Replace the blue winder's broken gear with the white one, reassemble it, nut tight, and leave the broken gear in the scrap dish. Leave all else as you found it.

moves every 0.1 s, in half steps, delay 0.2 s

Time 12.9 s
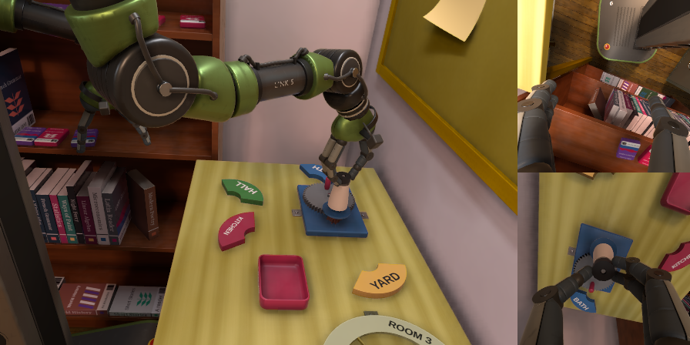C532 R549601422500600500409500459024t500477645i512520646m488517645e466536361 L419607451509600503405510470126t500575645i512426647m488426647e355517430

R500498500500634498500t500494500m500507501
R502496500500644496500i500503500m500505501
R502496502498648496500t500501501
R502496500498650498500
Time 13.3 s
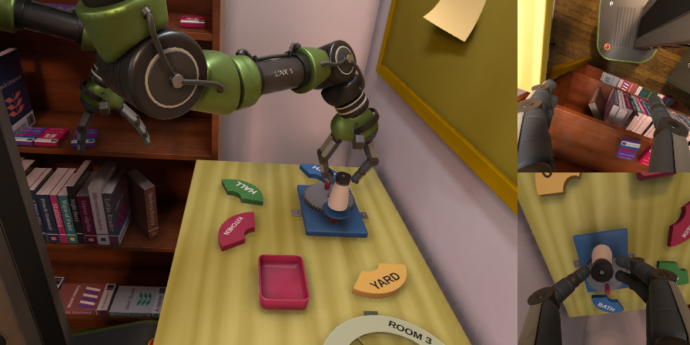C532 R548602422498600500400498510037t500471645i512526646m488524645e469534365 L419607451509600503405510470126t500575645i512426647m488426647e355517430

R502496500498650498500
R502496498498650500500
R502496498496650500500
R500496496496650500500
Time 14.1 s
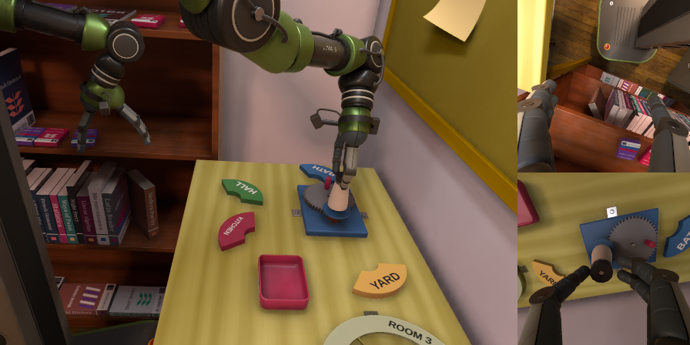C532 R549602423500600501516499599038t500472646i512527646m488526646e491517385 L419607451509600503405510470126t500575645i512426647m488426647e354517430

R498496494498650502500
R498496494500650502500
R498496496500650502500
R496498496500650502500
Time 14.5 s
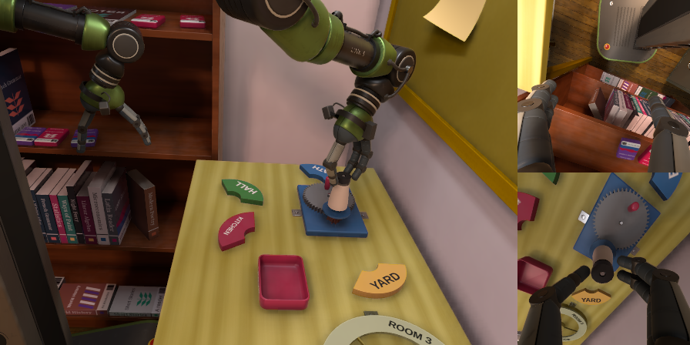C532 R549602422501600500583499556038t500472646i512527646m488526646e500511384 L419607451509600503405510470126t500575645i512426647m488426647e354517430

R496498498500650502500
R496498498502648502500
R496498498502648502500
R494496498502650500500
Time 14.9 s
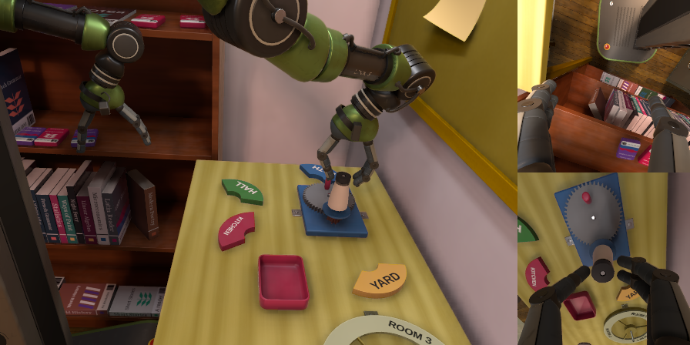C532 R549602422501600499597499477038t500472646i512527646m488526646e496519375 L419607451509600503405510470126t500575645i512426647m488426647e354517430

R494496498502650500500
R494496500502650500500
R494498500502646500500
R496498502504612500500
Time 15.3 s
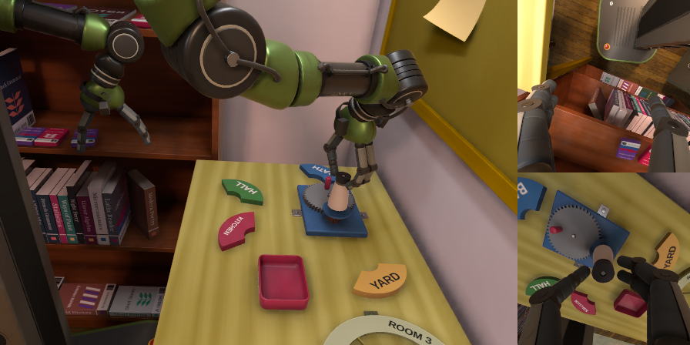C532 R549601422500600499549499413038t500472646i512527646m488526646e484529365 L419607451509600503405510470126t500575645i512426647m488426647e354517430

R496496502504568498500
hold
hold
hold
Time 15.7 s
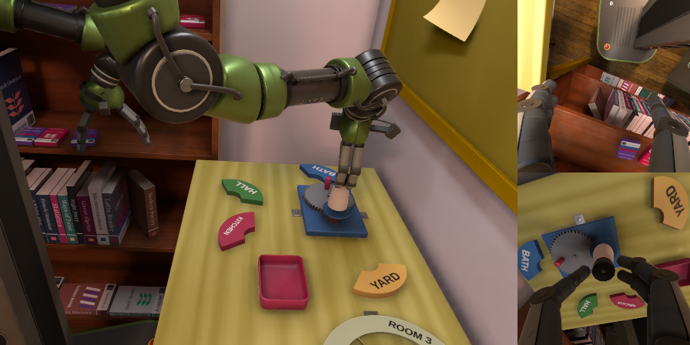C532 R549601422499600500486500401038t500472646i512527646m488526646e473534360 L419607451509600503405510470126t500575645i512426647m488426647e355517430

R500500500
hold
hold
hold
hold
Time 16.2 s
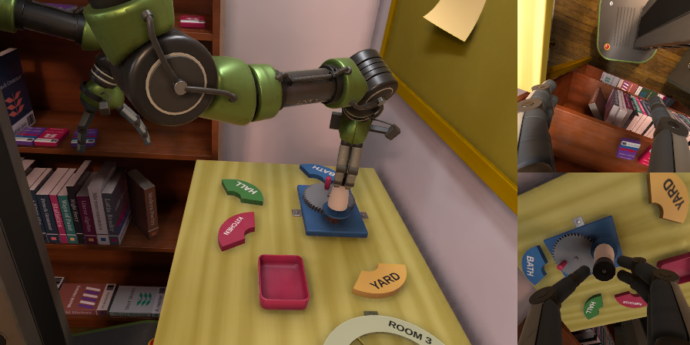C532 R549601422500600500481500402038t500472646i512527646m488526646e472534360 L419607451509600503405510470126t500575645i512426647m488426647e355517430

hold
R498500498
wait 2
Rt500505500i500496501m500496501
hold
Rt500505500i500495500m500495500
R498498498500492500500t500505500i500494500m500494500
R498498498500454500500t500504499i500496499m500496499
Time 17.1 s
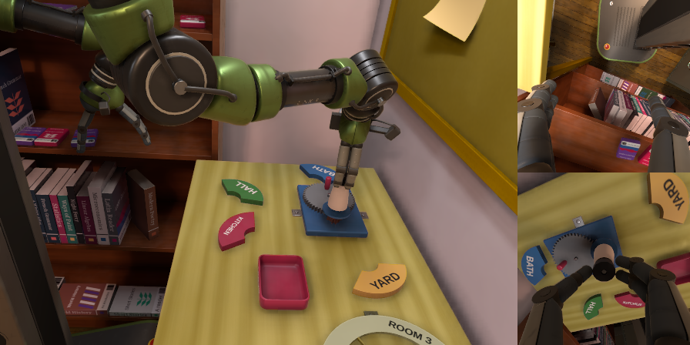C532 R549601422500600500481500402031t500476646i512524647m488524647e472534360 L419607451509600503405510470126t500575645i512426647m488426647e354517430

R500500498500410500500t500514495i500489497m500489497
R500500498500376500500t500517494i500488496m500488496
R500498498500360500500t500516494m500490496
R500496498502354502500
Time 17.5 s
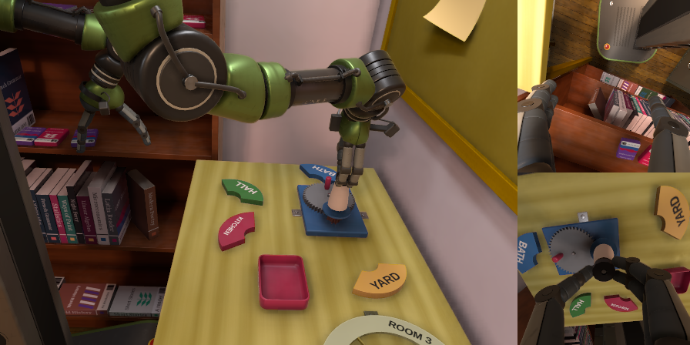C532 R549602422500600499509499400022t500479645i512519646m488518646e475533361 L419607451509600503405510470126t500575645i512426647m488426647e354517430

R500496498502352502500i500491497m500491497
R500496500502350502500
R500496500500350502500
R500496500500350502500
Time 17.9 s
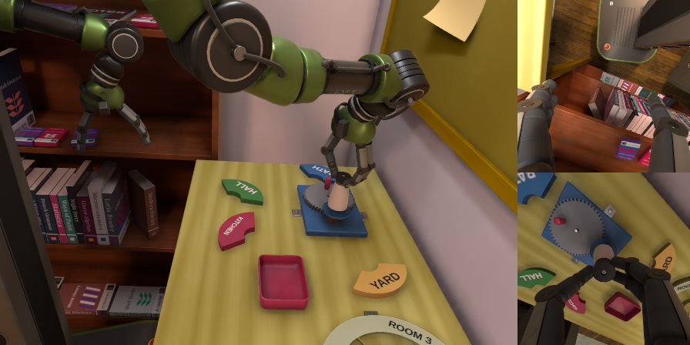C532 R549602422501600500577499437021t500480645i512518646m488518646e488526368 L419607451509600503405510470126t500575645i512426647m488426647e354517430

R500496500498350502500
R500496500498350502500
R500496500498350502500
R500496500498350502500
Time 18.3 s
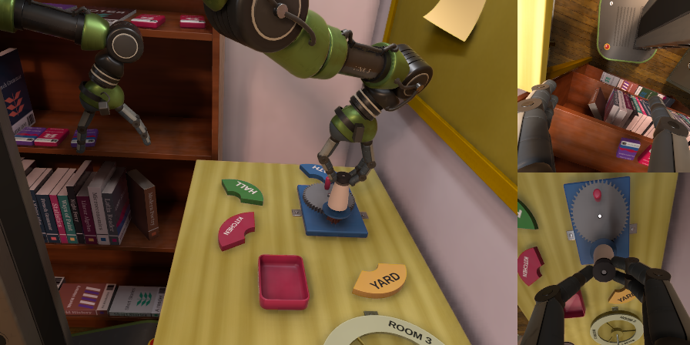C532 R549602422501600501599499513021t500480645i512518646m488518646e498516378 L419607451509600503405510470126t500575645i512426647m488426647e354517430

R500496500498348500500
R498496500498348500500
R498496502498348500500
R498496502498350498500
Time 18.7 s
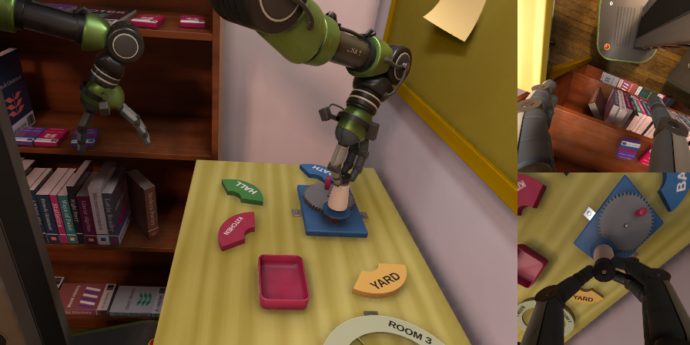C532 R549602422500600502558499582021t500480645i512518646m488518646e498512385 L419607451509600503405510470126t500575645i512426647m488426647e355517430

R498496502498350498500
R498496500498350496500
R496496500498348496500
R496496500498348496500
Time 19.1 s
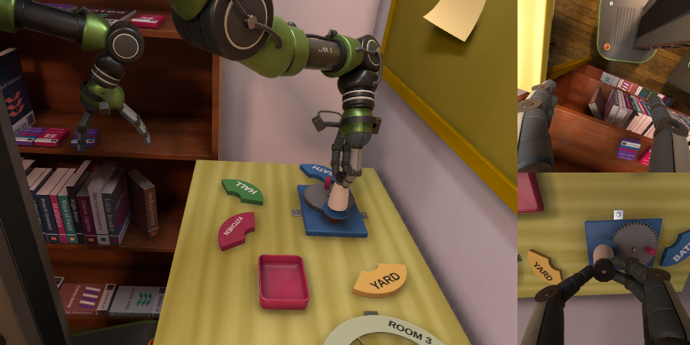C532 R549602422499600501480498598021t500479645i512518646m488518646e487521382 L419607451509600503405510470126t500575645i512426647m488426647e355517430

R496496500500348496500
R496496500500348496500
R496496500500350496500
R496496500502352496500
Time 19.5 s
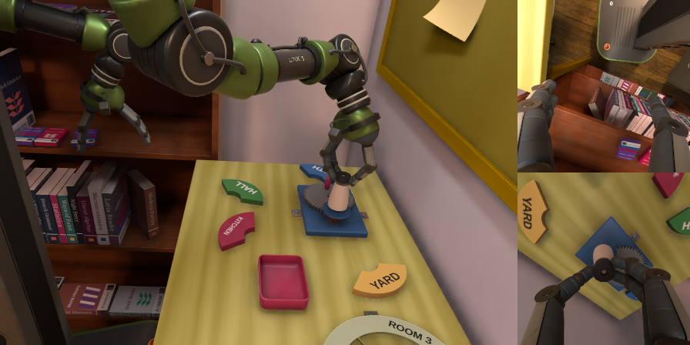C532 R549601422498600500415498552021t500479645i512518646m488518646e475530373 L419607451509600503405510470126t500575645i512426647m488426647e355517430

R496496498502360496500
R498496498502394494500
hold
R498496500502472496500
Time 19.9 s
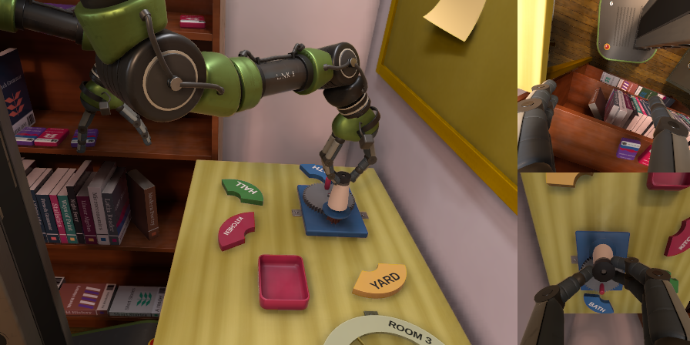C532 R549601422498600499403498476021t500479645i512518646m488517646e468535363 L419607451509600503405510470126t500575645i512426647m488426647e354517430

hold
hold
hold
Rt500513495i500492497m500493497
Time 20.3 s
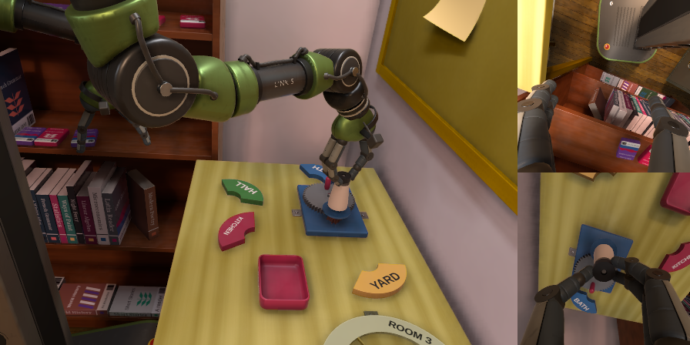C532 R549601422500600499409500458021t500479645i512518646m488517646e466536361 L419607451509600503405510470126t500575645i512426647m488426647e354517430

Rt500505498i500496499m500497499
Rt500499500i500501500m500501500
R498496498500506500500t500498500i500502500m500501500
R498498498500540500500t500497500i500503500m500503500
R498498498500582500500t500497500i500504500m500504500
R498498498500616500500t500495500i500506500m500507500
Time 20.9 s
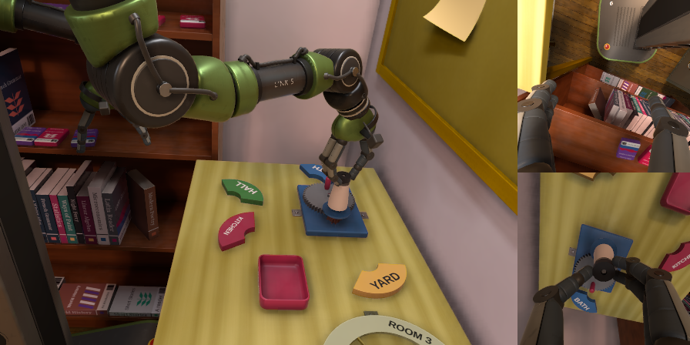C532 R549601422500600500408500460025t500477645i512520646m488519646e466536360 L419607451509600503405510470126t500575645i512426647m488426647e354517430

R500498500500636498500t500494500
R502498500500644498500t500495500
R502496502498648496500t500499500
R502496500498650498500t500501500i500501500
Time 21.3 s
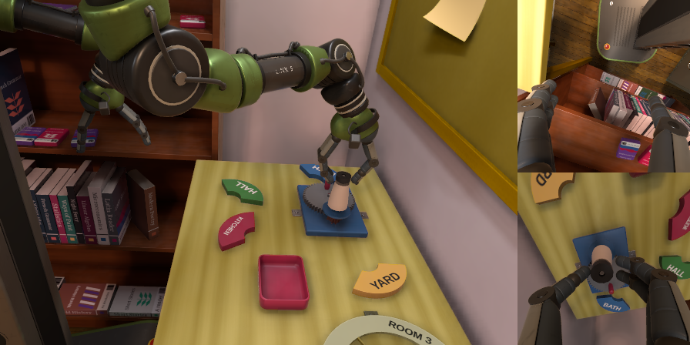C532 R548601422498600500402498519037t500471645i512526646m488525646e469534365 L419607451509600503405510470126t500575645i512426647m488426647e354517430

R502496500498650498500m500501500
R502496498498650498500
R502496498496650500500
R500496496496648500500
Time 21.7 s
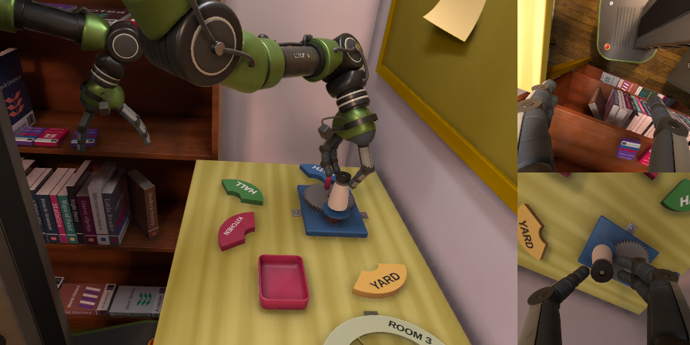C532 R548601422499600501447498585038t500471645i512527646m488527646e478528376 L419607451509600503405510470126t500575645i512426647m488426647e354517431

R500496496498648502500
R498496494498648502500
R498496494498650502500
R498496494498650502500
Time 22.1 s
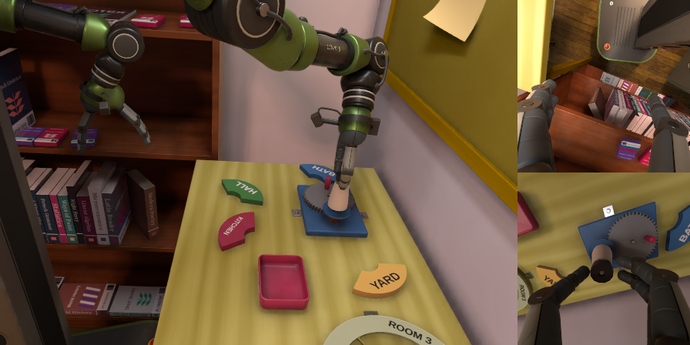C532 R549602422500600501526499597038t500471645i512527646m488527646e491518384 L419607451509600503405510470126t500575645i512426647m488426647e354517430

R498496494498650502500
R498496496500650502500
R496498496500650502500
R496498496500648502500
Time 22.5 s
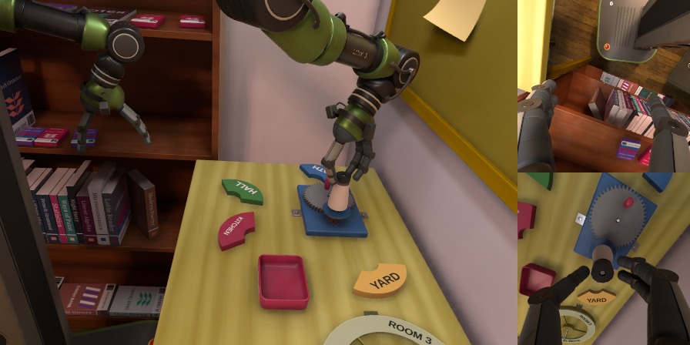C532 R549601422501600500588499547038t500471645i512527646m488527646e500511384 L419607451509600503405510470126t500575645i512426647m488426647e354517430

R496498498500648502500
R496496498502648502500
R496496498502650502500
R494496498502650502500
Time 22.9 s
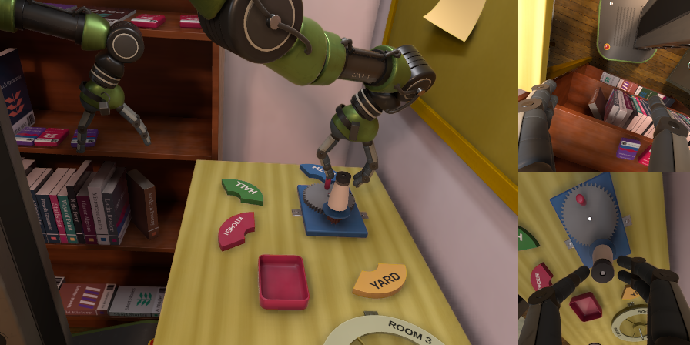C532 R549601422501600499595499467039t500471645i512527646m488527646e496519375 L419607451509600503405510470126t500575645i512426647m488426647e354517430

R494498498502650500500
R494498500502650500500
R496498500502646500500
R496496502504612498500
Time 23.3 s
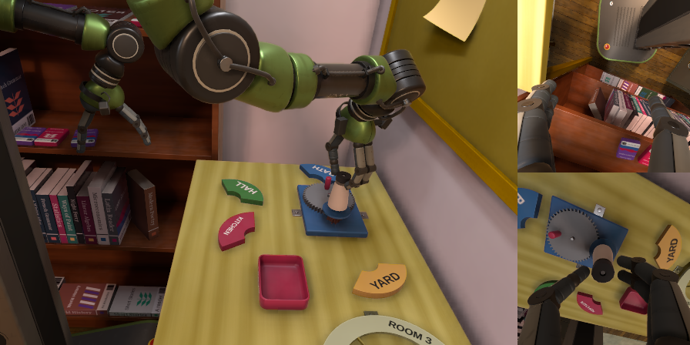C532 R549601422500600498540499408039t500471645i512527646m488527646e484529365 L419607451509600503405510470126t500575645i512426647m488426647e354517430

R496496502504568498500
hold
hold
hold
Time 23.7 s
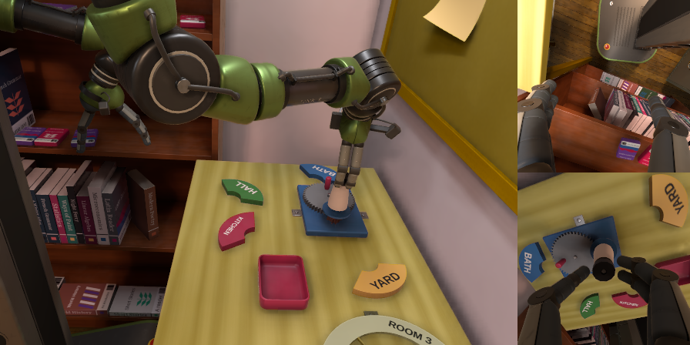C532 R549601422500600500484500401038t500471645i512527646m488527646e473534360 L419607451509600503405510470126t500575645i512426647m488426647e355517430

hold
Rt500502500i500498500m500498500
Rt500509500i500496500m500496500
Rt500504500
R500500498500492500500t500504500i500496500m500496500
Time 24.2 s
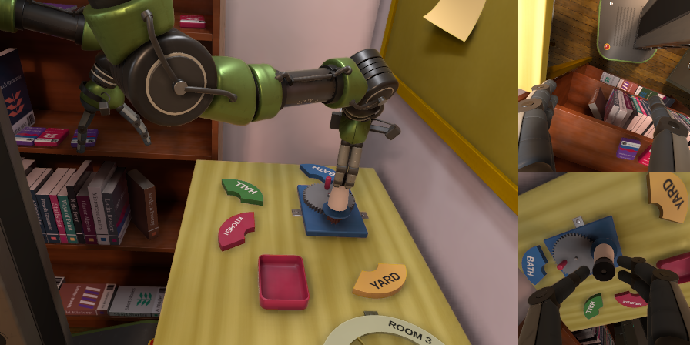C532 R549601422500600500481500402038t500471645i512527646m488527646e472534360 L419607451509600503405510470126t500575645i512426647m488426647e355517430

R500500498500454500500t500499500i500496500m500496500
R500500498500410500500i500496500
R498498498500376500500i500500501m500500501
R500498500500360500500t500509498i500496499m500496499
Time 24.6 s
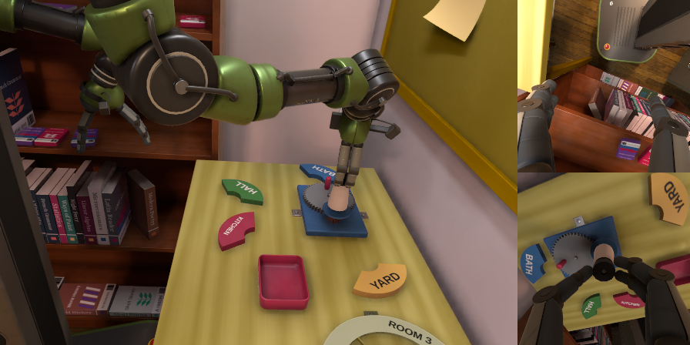C532 R549601422500600500488500401028t500476645i512522646m488522646e473534360 L419607451509600503405510470126t500575645i512426647m488426647e355517430

R498496502502354502500t500521492i500487495m500487495
R498496502502352502500t500531485i500477490m500477490
R498496500502352502500i500481492m500480492
R498494498502350502500t500525489i500483494m500482494
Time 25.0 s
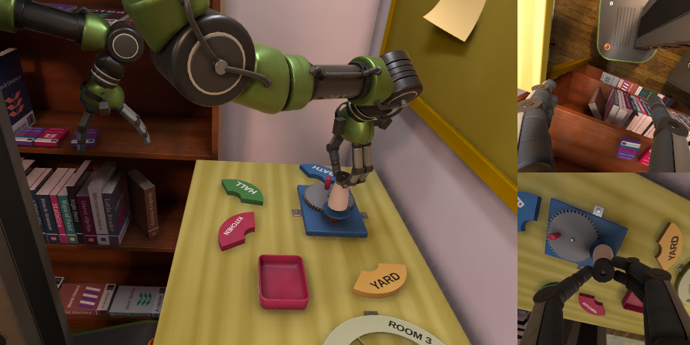C532 R549602422501600499555499417022t500479645i512518645m488519646e484528366 L419607451509600503405510470126t500575645i512426647m488426647e354517430

R500494498500350502500t500525489i500483493m500481493
R500494498500350502500i500482493
R500494500498350502500m500482493
R500494500498350502500
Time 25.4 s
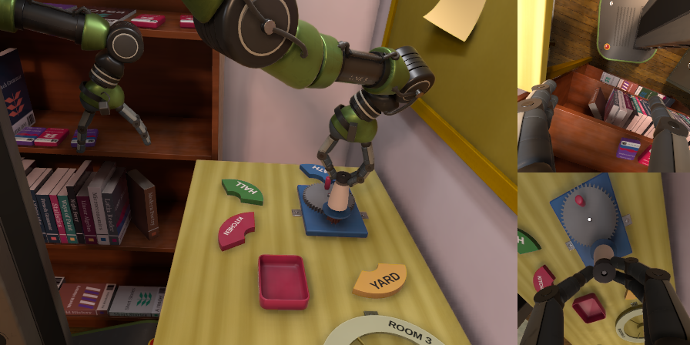C532 R549602422501600500599499483020t500480644i512517645m488518645e496519375 L419607451509600503405510470126t500575645i512426647m488426647e354517430

R500494500498350500500t500524489i500484494
R500494500498350500500
R500494500498350500500
R500494500498350500500
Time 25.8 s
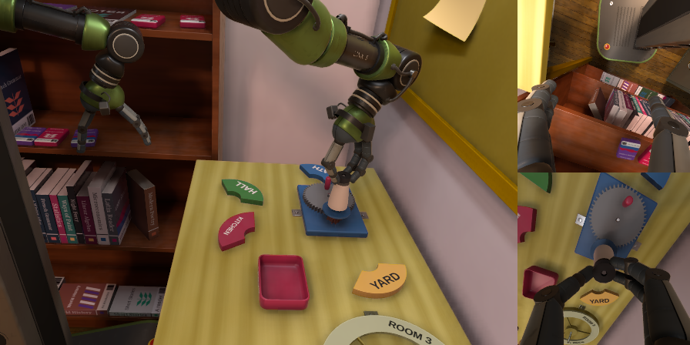C532 R549602422500600501580499561020t500480644i512517645m488518645e499512384 L419607451509600503405510470126t500575645i512426647m488426647e354517431

R500494500498350498500t500524490m500483494
R498494500498350496500
R498494500498348496500
R498494500498348496500
